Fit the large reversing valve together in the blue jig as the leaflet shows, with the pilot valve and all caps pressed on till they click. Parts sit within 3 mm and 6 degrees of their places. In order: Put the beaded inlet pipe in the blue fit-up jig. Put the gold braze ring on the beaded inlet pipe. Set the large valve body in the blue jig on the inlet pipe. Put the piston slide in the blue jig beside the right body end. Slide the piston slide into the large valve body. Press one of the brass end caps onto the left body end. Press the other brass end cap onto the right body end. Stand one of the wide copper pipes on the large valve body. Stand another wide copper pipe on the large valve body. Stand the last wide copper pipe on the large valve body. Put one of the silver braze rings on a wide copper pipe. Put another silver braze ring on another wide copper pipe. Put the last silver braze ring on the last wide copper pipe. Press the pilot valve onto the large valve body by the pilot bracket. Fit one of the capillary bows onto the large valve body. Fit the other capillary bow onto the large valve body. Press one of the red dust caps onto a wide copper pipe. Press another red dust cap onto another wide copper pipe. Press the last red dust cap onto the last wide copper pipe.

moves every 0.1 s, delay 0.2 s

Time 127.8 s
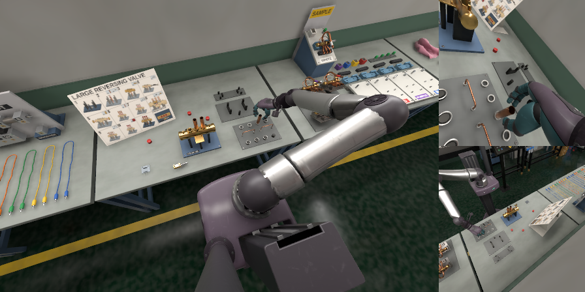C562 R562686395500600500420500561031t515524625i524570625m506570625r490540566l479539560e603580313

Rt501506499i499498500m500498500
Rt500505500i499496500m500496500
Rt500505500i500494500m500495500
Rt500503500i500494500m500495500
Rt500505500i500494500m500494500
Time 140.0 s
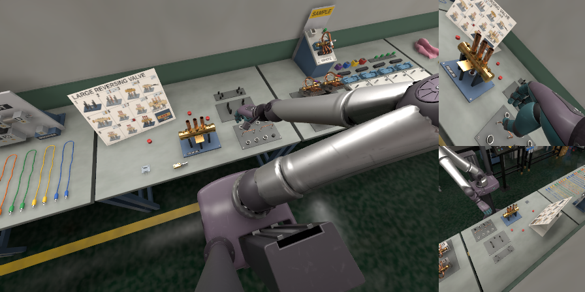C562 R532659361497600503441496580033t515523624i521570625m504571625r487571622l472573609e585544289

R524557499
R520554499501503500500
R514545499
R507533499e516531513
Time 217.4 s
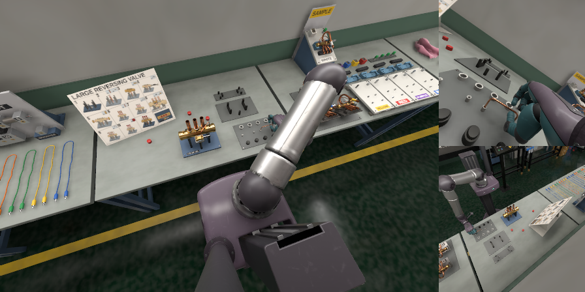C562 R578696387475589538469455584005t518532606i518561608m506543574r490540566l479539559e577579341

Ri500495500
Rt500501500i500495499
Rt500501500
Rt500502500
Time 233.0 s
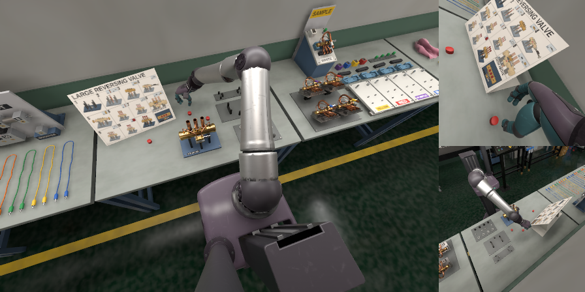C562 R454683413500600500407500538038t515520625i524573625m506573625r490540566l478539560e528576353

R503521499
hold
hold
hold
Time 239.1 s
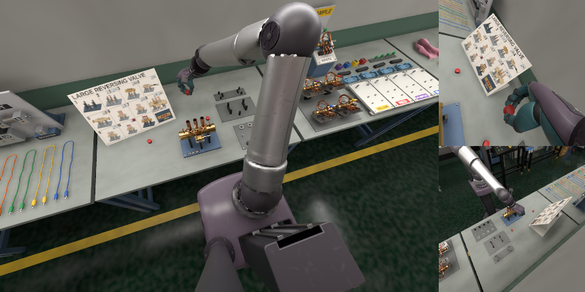C562 R468639393500600500417500555014t516533624i525561626m507563625r490543556l478542551e537537318

R531506444500514499500
R529511448499513499500
R523516459499510500500
R515520475499506500500
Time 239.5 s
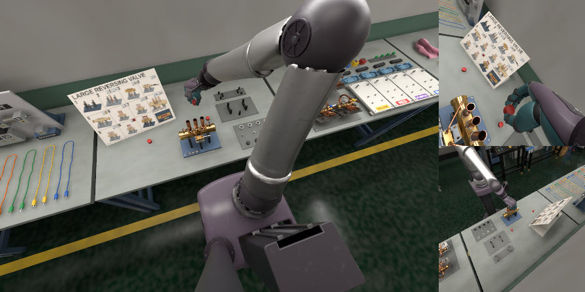C562 R478639376499600501426499567014t516533624i525561626m507563625r490543556l478542551e539530304

R507518489500503500500
Rt504525490i496484494m499488495
R501504499t504523491i496485494m499489495
hold
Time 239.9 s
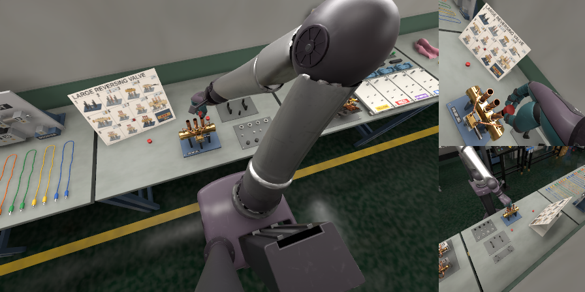C562 R483645366500600500432500573014t516533624i525561626m507563625r490543556l478542551e540529300

hold
hold
hold
hold
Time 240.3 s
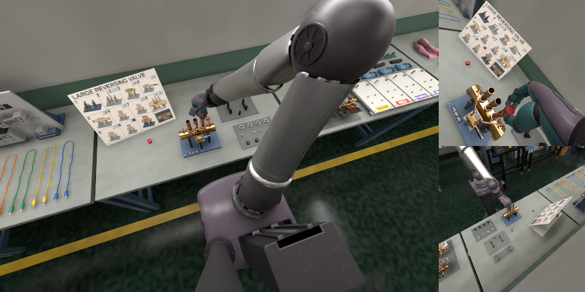C562 R484646366500600500432500574015t516532624i525561626m507562625r490543556l478542551e540529300

R501500500
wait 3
R502502499499500502500
R502505499499500503500
R502507500499500503500
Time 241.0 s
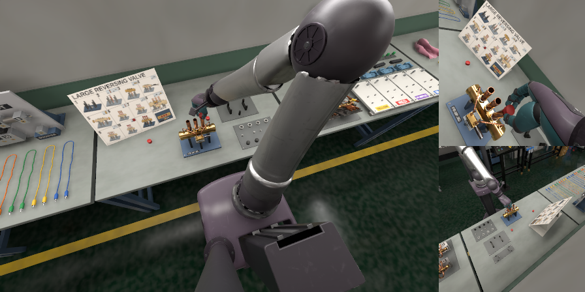C562 R484647366500600500432500574015t516532624i525561626m507562625r490543556l478542551e540529300

R502506500
R501506499
R501507499
R501509498
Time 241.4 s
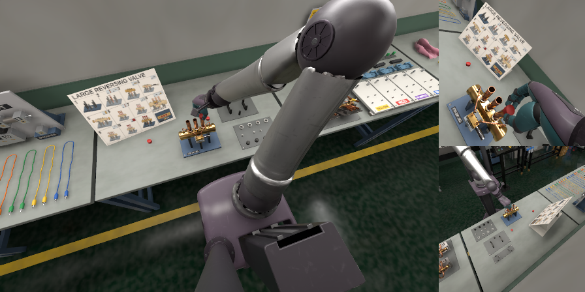C562 R484649366497600499432499574015t516532624i525561626m507562625r490543556l478542551e544531304

R501510499
R501509499
R501508499
R501508499
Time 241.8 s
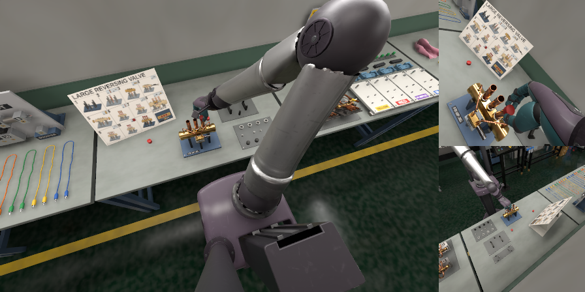C562 R484651366497600499432499574015t516532624i525561626m507562625r490543556l478542551e545532307

R501510499t503527490i496484494
R501510499t503530487i496483493m499488495
R501508499t503533485i496481492m499487494
R501503498i497482493
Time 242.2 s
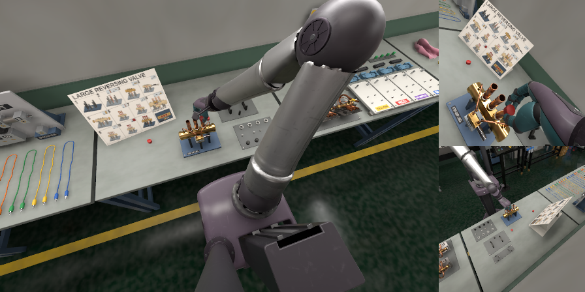C562 R484653366497600500432498574015t516531624i525560626m507562624r490543556l478542551e545533310

R501499498
Rm499486494
R501499499
hold
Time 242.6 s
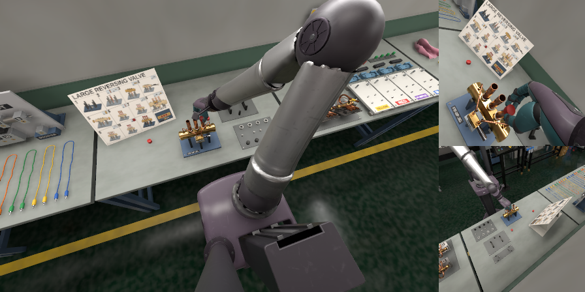C562 R484653366497600500432498574014t516532624i525560625m506562624r490543556l478542551e545533309

hold
Rt503525490i496486495m500489495
Rt501509498i499495499m500496499
Rt500499500i500501500m500501500
Rt500497500i501503500m500503500
Rt500496500i500505500m500505500
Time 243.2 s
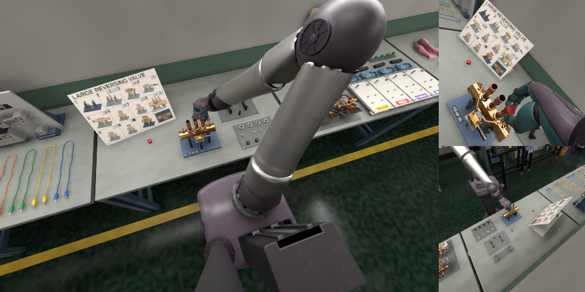C562 R484653366497600499432499574015t515532624i525561626m506562624r490543556l478542551e545533309

Rt500491499i499511499m500511500r500498504l500499504
R501500499t500492500i498509500m500509501r500499504l500499503
Rt500495500i499505500m500503501r500498507l501498506
Rt500499500i499501500l500500503
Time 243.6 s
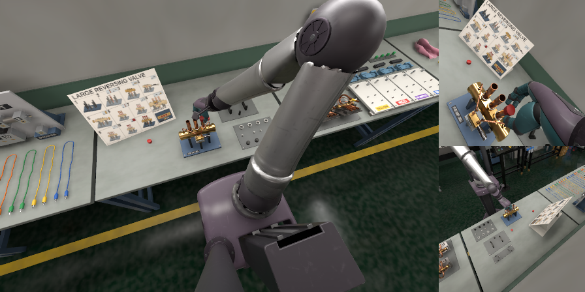C562 R484653366497600499432499574026t515526624i526566626m506568624r490542556l478541551e545533309

Rt500501500r500500504l500500503
Rr500500502l500500502
Rr500500502
hold
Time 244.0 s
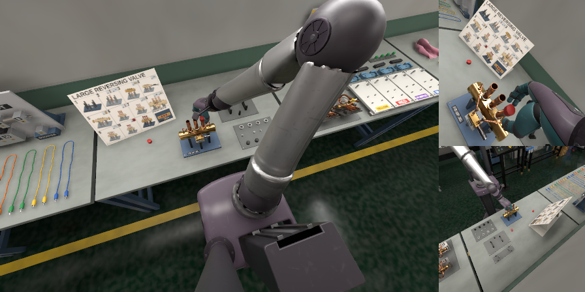C562 R484653366497600499432499573035t515522624i524571625m506571625r490541563l478540557e545533309

Rr500500502l501500501
R501498499t500498500i500502500m500502500
R501490499500501501500
R500481502500500501500l500499501
R501476514500496501500
R502476530500490500500
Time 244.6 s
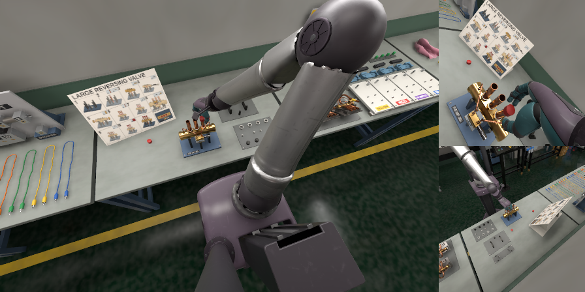C562 R484652366497600499432499574037t515521624i524573625m506572625r490541566l479540559e545533308

R503482547500484499500
R504490558500481499500e512520539
R504505559501480499500
R505521555501482499500
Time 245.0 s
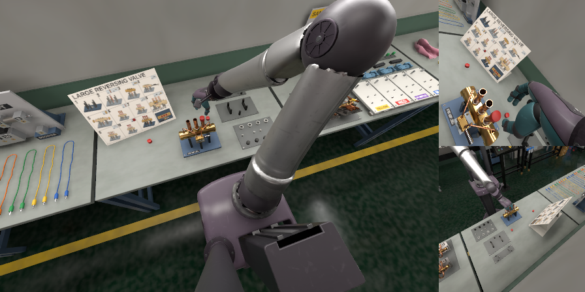C562 R484644374497600499426498567038t515521624i524573625m506573625r490541566l478539560e547533308

R504539543501486499500
R503551533501490499500
R501559521501493499500
R501562516501494500500
